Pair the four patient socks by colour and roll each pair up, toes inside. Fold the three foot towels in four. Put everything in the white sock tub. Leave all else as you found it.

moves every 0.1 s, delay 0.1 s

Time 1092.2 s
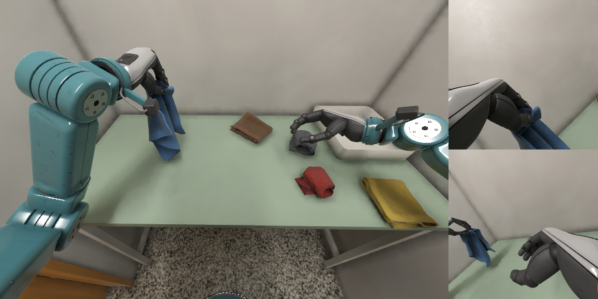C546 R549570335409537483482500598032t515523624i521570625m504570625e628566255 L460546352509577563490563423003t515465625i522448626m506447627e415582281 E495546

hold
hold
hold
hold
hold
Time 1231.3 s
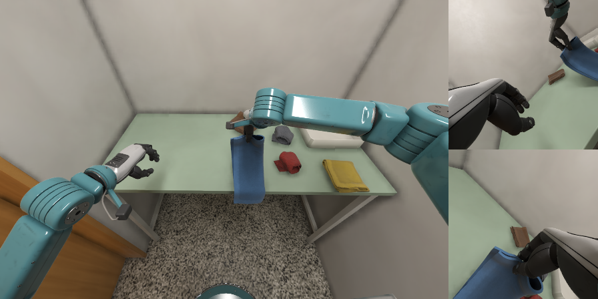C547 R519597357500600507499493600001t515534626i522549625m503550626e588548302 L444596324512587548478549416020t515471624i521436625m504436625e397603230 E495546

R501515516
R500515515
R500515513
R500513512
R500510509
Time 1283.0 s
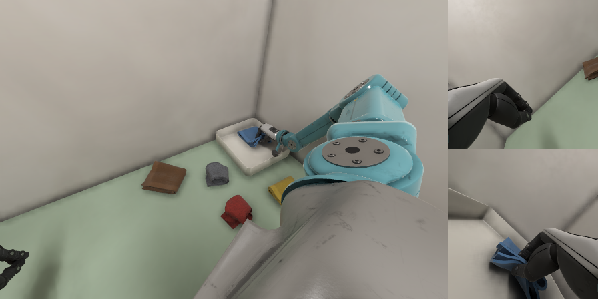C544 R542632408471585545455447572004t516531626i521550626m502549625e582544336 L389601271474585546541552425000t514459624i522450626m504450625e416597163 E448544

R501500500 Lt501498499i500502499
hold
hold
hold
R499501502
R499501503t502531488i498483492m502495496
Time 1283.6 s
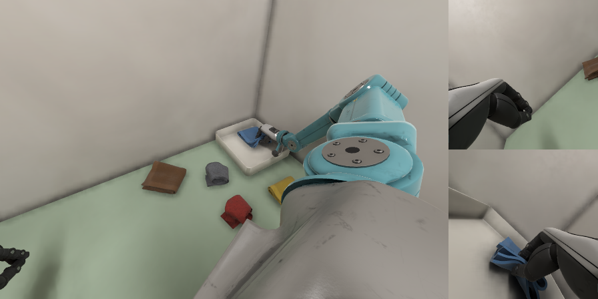C544 R542632408472585545455447572004t516531626i521550626m502549625e582544336 L389601271474585546541552425000t514458624i522450625m504450625e416597163 E448544

R498501503t501513495i500501498m502507499
R498500503t500498499i500516501m501514500
R498500503t499495499i500516499m501516500
R498500503t499493499i499513498m501513500
Rt499495500i500506499m501506500
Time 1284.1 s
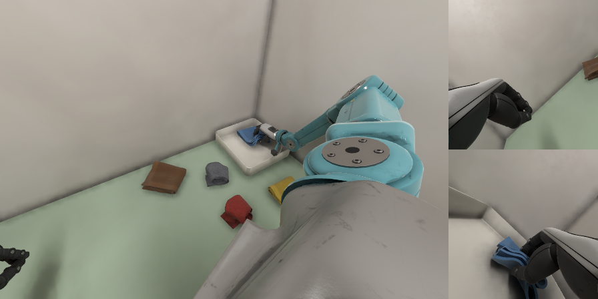C544 R541632410472585545455447572022t515528624i521565626m504565625e581545336 L389601271474585546541552425000t514458623i522450625m504450625e416597163 E448544

Rt500499500i500501500m500501500
hold
Ri500498500m500499500
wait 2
R502500497500500499500
R504500494499500499500
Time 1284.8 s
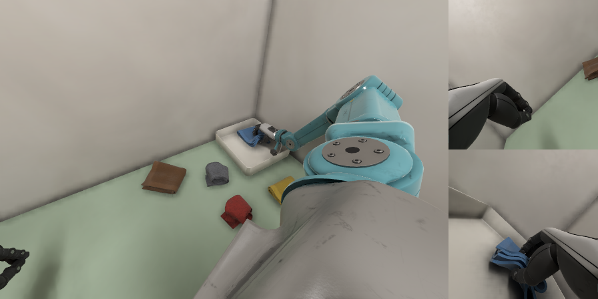C544 R541632410472585545455447572027t515526624i521567625m504568625e581545337 L389601271474585546541552425000t514458623i522450625m504450625e416597163 E448544

R507499491499500499500
R508498488498500499500
R508497487497500498500
R507496488497500498500t500501500i500501500
R506492489496500497500t501507499i500497500m500498500
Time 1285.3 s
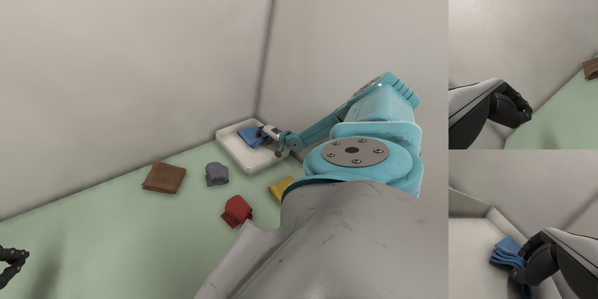C544 R545631404474587542454451574026t515526624i521567625m504568625e585542333 L389601271474585546541552425000t514458623i522450625m504450625e416597163 E448544

R504487490495500497500t500500501i500500501m500499500
R502483492495500497500t500504499i500498500m500499500
R500482493495500497500t499497500i500501500m500501500
R499482493495500497500
R498483493495499497500
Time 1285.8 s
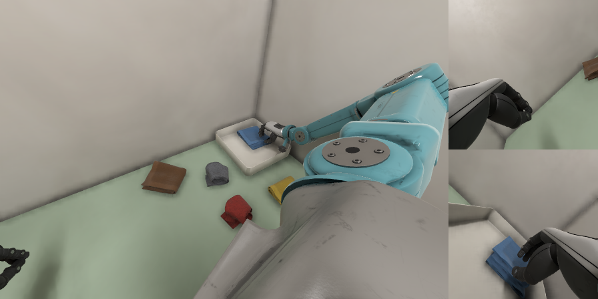C544 R546624400479592535452460578023t515529624i521566625m504567625e592536326 L389601271474585546541552425000t514458623i522450625m504450625e416597163 E448544

R496484493495498497500
R495484493496498498500
R494484492496498498500
R494484492496498497500
R492485493496497497500
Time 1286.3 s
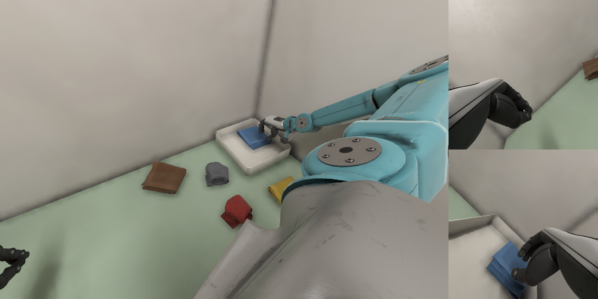C544 R544615395483595527447468579026t515527624i521567625m504568625e595529321 L389601271474585546541552425000t514458623i522450625m504450625e416597163 E448544

R492487494496497498500
R493490496497498499500
R496493498498499499500
R497496499
R499499499500499500500 Lt501497500i499503499
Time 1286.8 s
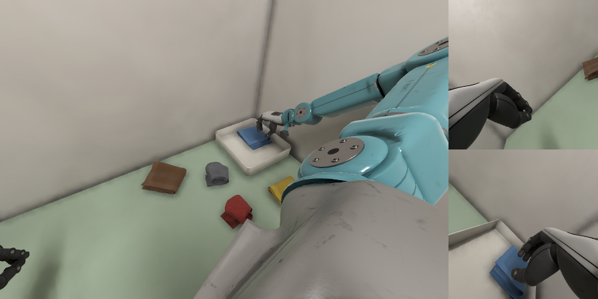C544 R541610393485597521444475579026t515527624i521567625m504568625e593521322 L389601271474585546541552425000t514458623i522450625m504450625e416597163 E448544

hold
R500500500
Lt501498499i500502499
hold
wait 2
R501500495t500504500i500496500m500496500
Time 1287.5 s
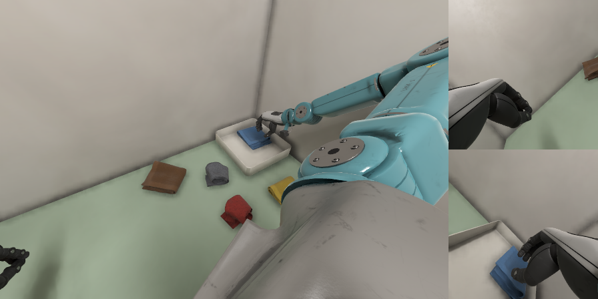C544 R541610393485597521443474578026t515527624i521567625m504568625e593521321 L389601271474585546541552425000t514458624i522449625m504450625e416597163 E448544

R502500488500501500500
R504500479t500504500i500495500m500496500
R505500472499502499500t500503500i500495500m500496500
R506500467t500503500i500495500m500496500
R506500464499502499500t500503500i500495500m500496500e504485485
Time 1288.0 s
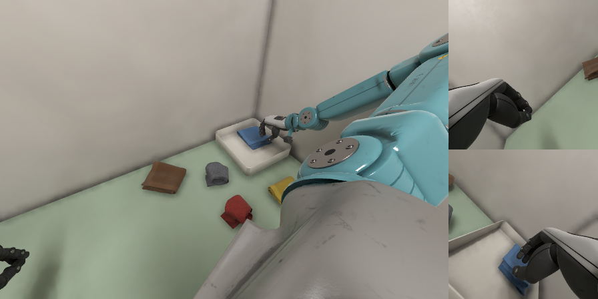C544 R543610383487597521444475579015t515532624i521561625m504562625e594516319 L389601271474585546541552425000t514458624i522449625m504450625e416597163 E448544

R507500463499502500500t500503500i500495500m500496500e505487483
R507500462498502500500t500503500i500495500m500496500e503486484 Li499503499
R507500462t500503500i500495500m500496500e502487485
R506500463499501499500t500504500i500495500m500496500e503488486
R506500465499502499500m500496500e503490487
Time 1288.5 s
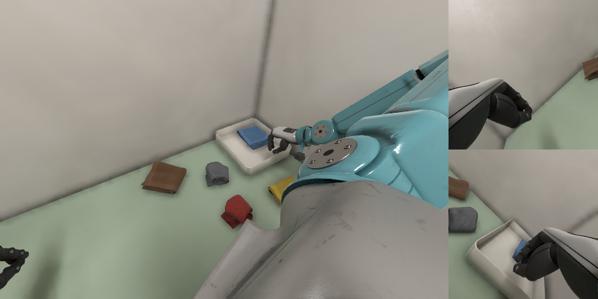C544 R546609363488597519447477581003t515536624i521553626m504556625e595508311 L389600271475585546541552425000t514458624i522449625m504450625e416597163 E448544

R505500469t500504500m500495500
R504500477498501500500t500504500
R503500484t500504500
R501501492t500503499i500497499
R500500497t501512495i499490496m500496498
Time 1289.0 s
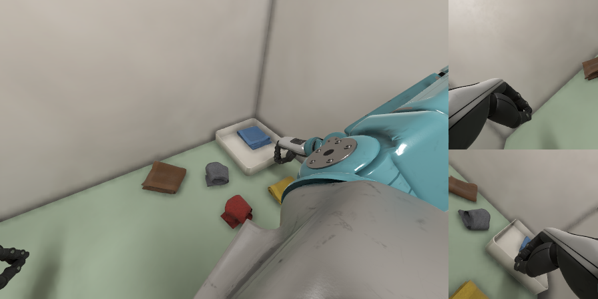C544 R548610350489598518449479583000t515540625i521552626m505550625e596505305 L389601271474585546541552425000t514458624i522450625m504450625e416597163 E448544

Rt501506498i499494498m500498499
Rt500502499i500497499m500499500
Li500502499
R500501501i500497499
R498501501 B499500498
R496500502500499500500 B499501496
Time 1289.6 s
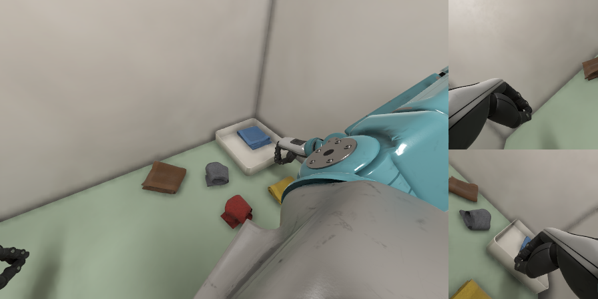C544 R548610350489598518449479583000t515541624i522550626m504549625e596505305 L389601272475585546541552425000t514458624i522449625m504450625e416597163 E448544

R494500503 B499501494
R492500504500498500500 B499501492
R490500505 B498501490
R489500505500498500500 B498502489
R487500506500497500500 B498502487
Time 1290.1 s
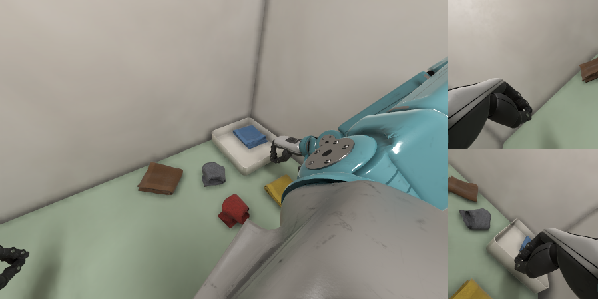C544 R548608351488598517447479582000t515541624i522550626m504549625e598503308 L392599272475585546540552425000t514458624i522449625m504450625e418595163 E448544

R484500507500496500500 B498502485
R483500508500496500500 B497503483
R482500508501496500500 B497503482
R480500507501496500500 B497503481
R478500508500496500500 B497503480
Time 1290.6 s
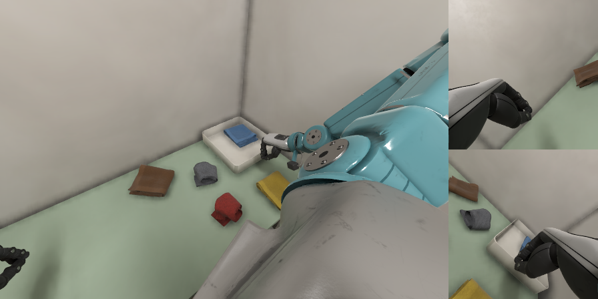C544 R539608357487598517441479578000t515541624i522550626m504549625e594505317 L391599274475585546540552425000t514458624i522449625m504450625e418595165 E448544

R477500509500496500500e493506513 B496503479
R477500508500496500500e493507513 B496503478
R477500507500495500500e492507514 B496503478
R475500507500495500500e491507515 B496503477
R474500508500495500500 B496503477
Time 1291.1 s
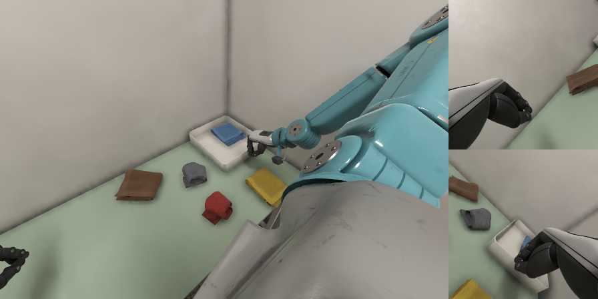C545 R531610359486598516435479573000t515541624i522550626m504549625e594509323 L396600271474585546541552425000t514458624i522449625m504450625e423597162 E448544

R474500507500495500500 B496504476
R474500506500495500500 B496504476
R474500506500495500500 B496503477
R475500506500495500500 B497503477
R476500505500495501500 B497503477
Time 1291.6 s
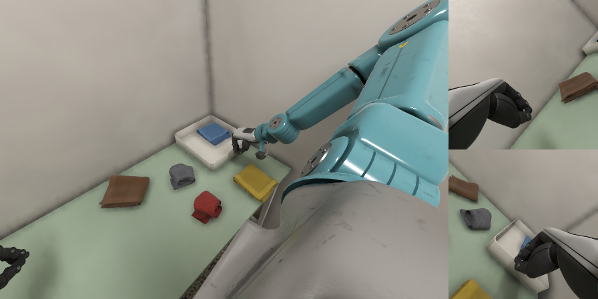C543 R512609364485598514429480567000t515541624i522550626m504549625e583512332 L391600273475585546541552425000t514458624i522449625m504450625e418596164 E448544

R476499504501496501500 B496503478
R476499503501496500500 B496503479
R478500503500496500500 Li499503499 B497503480
R478500503500496500500 B497503481
R480500502500496500500 B497503483
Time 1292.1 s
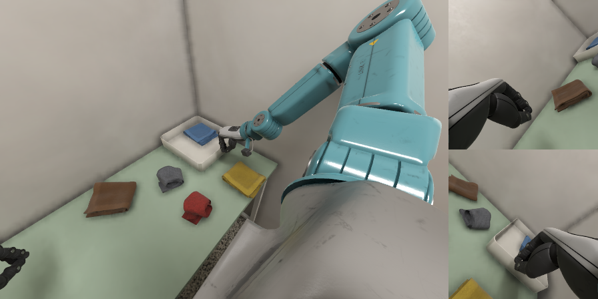C544 R498611364484598513424479561000t515541624i522550626m504549625e571515337 L388602272475585546540552425000t514458624i522449625m504450625e415599162 E448544

R482500501500496501500 B497503484
R483500501500497501500 B498502485
R485500502500497500500 B498502487
R487500501 B498501489
R490499500500498500500 B498501491
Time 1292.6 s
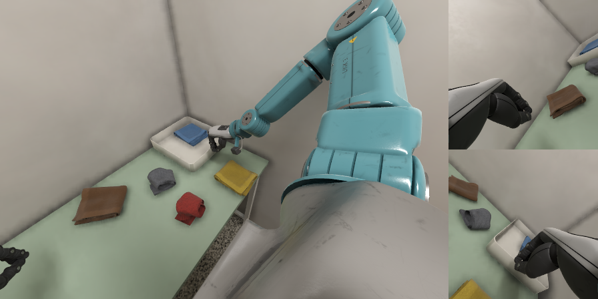C544 R494610369483598512420479557000t515541624i522550626m504549625e567513344 L393601275475585546540552425000t514458624i521449625m504450625e419597166 E448544

R492500501 B499501493
R494500501500499500500 B499501494
R496500500500499500500
B500500498
R500500500 Li500502500
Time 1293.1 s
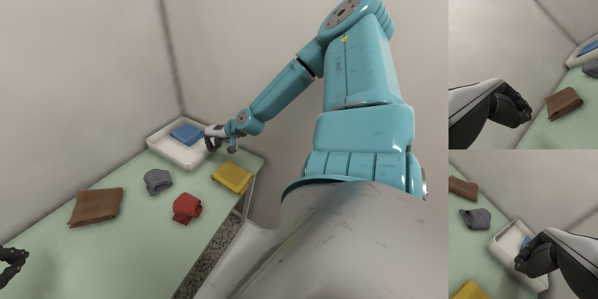C544 R490610369483598512419479555000t515541624i522550626m504549625e563512345 L393601275475585546541552425000t514458624i521449625m504450625e419597166 E448544

hold
hold
hold
hold
R498500497499499501500
R493500492497497503500
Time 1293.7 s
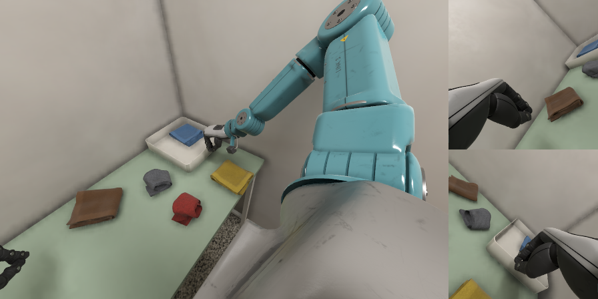C544 R490610369483598512419479555000t515541624i522550626m504549625e563512345 L393601275475585546541552425000t514458624i522449626m504450625e419597166 E448544

R488499485496494505500
R484499478494491508500
R481497471492488510500e515521501
R479494467491486511500
R479491464492485511500
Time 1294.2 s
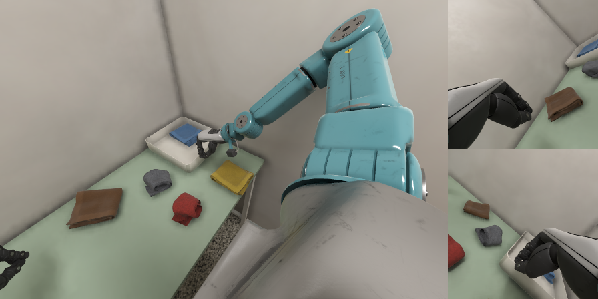C544 R481609357470595498414474544000t515541624i522550626m504549625e568519345 L393601275475585546541552425000t514458624i522449626m504450625e419597166 E448544

R481489463493483512500
R485487463494483512500
R490487466496483512500
R494488471499484510500e523550487
R498491478502486508500e521553482
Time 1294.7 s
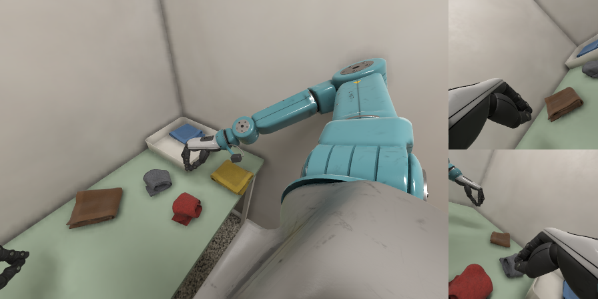C544 R473602338454586478411458521000t515541624i522550626m504549625e579538343 L393601275475585546541552425000t514458624i522449626m504450625e419597166 E448544

R503497486505490504500e519553478
R506502495507494502500e517553474
R509506504509499499500e512552471
R513511513509503496500e509550468
R516515520509508493500e505546466
